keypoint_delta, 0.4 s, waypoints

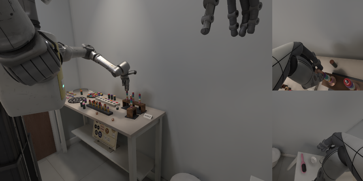R 199 -40 359, 0 100 0, 91 0 42, 104, tips 9 -10 133, 25 112 135, 7 113 135, -11 113 131. L -87 328 1194, 0 100 0, 7 0 -100, 6, tips 17 -41 133, 25 -64 135, 5 -63 134, -11 -44 65. Base. Camera 1298, -1 27 96, 100 2 0

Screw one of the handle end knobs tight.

R500500500t500500500 L497500502488499506514500488t500481492i498513495m501509496r500498496 B500500500
